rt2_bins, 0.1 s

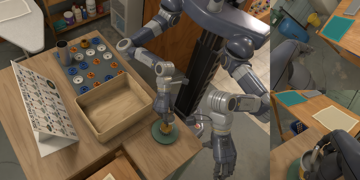R 455 180 163, -15 40 -91, 94 35 0, 34, tips 16 12 124, 15 78 125, 6 45 63, -10 43 56, -22 42 51. L 557 438 330, -1 0 -100, -50 -87 0, 96, tips 15 12 123, 21 -106 124, 4 -106 125, -13 -107 122, -28 -104 102. Base. Camera 965 438 1126, -42 -41 -81, -74 67 5

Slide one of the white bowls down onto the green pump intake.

0 128 128 115 128 128 128 204 128 128 128 128 128 128 128 128 128 128 128 128 128 128 128 128 128 128 128 128 128 0 128 128 128 128 128 128 128 128 128 128 128 128 128 128 128 128 128 128
